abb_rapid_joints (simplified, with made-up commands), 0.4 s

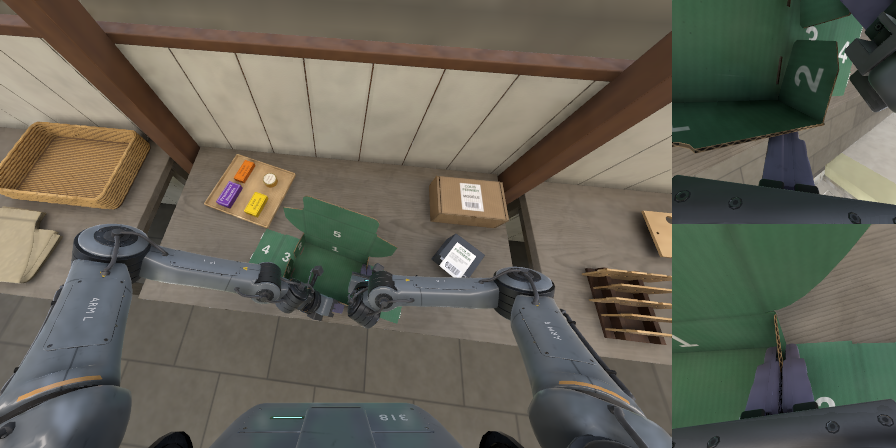R joints 43 30 -99 112 -48 -90 -22, 349 -103 61, 63 -15 -76, -25 -97 -2, 7. L joints 67 32 -126 115 -16 -14 -51, 225 -10 68, -14 -61 -78, -31 -72 62, 0. Torso joints 774. Base. Head 0 69. Camera 216 0 841, 36 0 -93, 0 -100 0
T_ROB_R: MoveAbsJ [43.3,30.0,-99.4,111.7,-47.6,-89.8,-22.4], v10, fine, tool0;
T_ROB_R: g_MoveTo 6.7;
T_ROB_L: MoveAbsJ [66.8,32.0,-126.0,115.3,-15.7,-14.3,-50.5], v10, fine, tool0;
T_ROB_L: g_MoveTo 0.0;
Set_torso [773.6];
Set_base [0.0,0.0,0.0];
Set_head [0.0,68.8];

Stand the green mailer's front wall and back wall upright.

T_ROB_R: MoveAbsJ [44.2,24.3,-107.3,107.4,-44.7,-99.7,-16.5], v80, fine, tool0;
T_ROB_R: g_MoveTo 0.1;
T_ROB_L: MoveAbsJ [66.8,32.1,-125.9,115.4,-15.5,-14.6,-50.5], v10, fine, tool0;
Set_base [-0.1,0.0,0.0];
